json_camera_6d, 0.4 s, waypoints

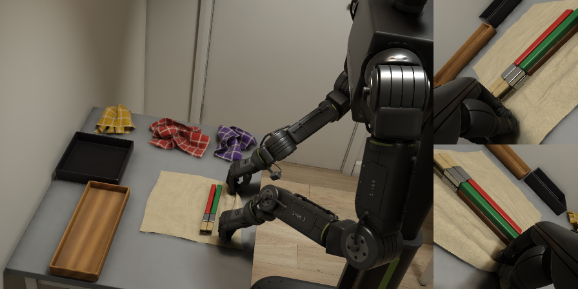R 61 134 1589, -11 77 62, -99 -13 -2, 0, tips 13 42 101, 19 48 107, 3 45 106, -11 39 102, -23 41 92. L 34 244 1446, -11 77 63, 97 21 -10, 0, tips 12 -41 104, 17 -45 106, 4 -39 105, -11 -39 102, -23 -41 92. Base. Camera 1111, 11 -77 -63
{"right": {"position": [0.061, 0.134, 1.589], "rotation": [-0.065, 0.620, -0.782, -0.992, -0.127, -0.018], "gripper": 0.000, "thumb": [0.013, 0.042, 0.101], "index": [0.019, 0.048, 0.107], "middle": [0.003, 0.045, 0.106], "ring": [-0.011, 0.039, 0.102], "little": [-0.023, 0.041, 0.092]}, "left": {"position": [0.034, 0.244, 1.446], "rotation": [0.208, -0.597, 0.775, 0.972, 0.215, -0.095], "gripper": 0.000, "thumb": [0.012, -0.041, 0.104], "index": [0.017, -0.045, 0.106], "middle": [0.004, -0.039, 0.105], "ring": [-0.011, -0.039, 0.102], "little": [-0.023, -0.041, 0.092]}, "base": [0.000, 0.000, 0.000]}

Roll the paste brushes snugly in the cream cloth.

{"right": {"position": [0.061, 0.136, 1.590], "rotation": [-0.065, 0.621, -0.781, -0.992, -0.126, -0.017], "gripper": 0.000, "thumb": [0.016, 0.061, 0.090], "index": [0.016, 0.029, 0.098], "middle": [0.004, 0.037, 0.101], "ring": [-0.011, 0.039, 0.102], "little": [-0.023, 0.041, 0.092]}, "left": {"position": [0.035, 0.239, 1.441], "rotation": [0.208, -0.598, 0.774, 0.972, 0.212, -0.098], "gripper": 0.002, "thumb": [0.013, -0.031, 0.105], "index": [0.018, -0.048, 0.106], "middle": [0.003, -0.048, 0.106], "ring": [-0.011, -0.048, 0.102], "little": [-0.023, -0.050, 0.092]}, "base": [0.000, 0.000, 0.000]}
